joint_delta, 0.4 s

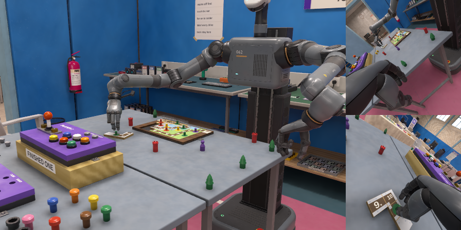R joints 24 50 -3 69 78 -71 -51, 612 -467 54, 3 3 -100, 77 64 4, 18, tips 16 29 124, 25 64 125, 6 64 124, -13 40 66. L joints 71 64 -81 51 137 -86 -105, 592 397 120, 0 -1 -100, 17 99 -1, 34, tips 17 -21 123, 26 -72 125, 6 -72 125, -13 -40 66. Torso joints 644. Base. Camera 1618 741 511, -74 -62 -25, -64 77 0

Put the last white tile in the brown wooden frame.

R517488491455499510471499t500502500i500499500m500499500r500500500 L500501500501500500500501t500500500i500500500m500500500r500500499 B500500500
